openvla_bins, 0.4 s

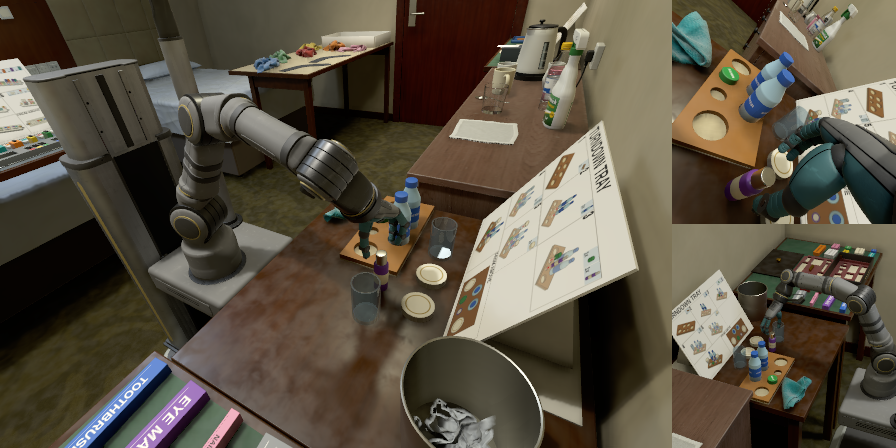R 80 37 583, 7 81 58, 81 -38 44, 53, tips 12 6 105, 18 72 106, 3 72 105. Base. Camera 481, -7 -81 -58

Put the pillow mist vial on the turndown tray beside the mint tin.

130 137 134 128 127 127 140 128 132 128 128 125 128 128 124 128 128 128 128
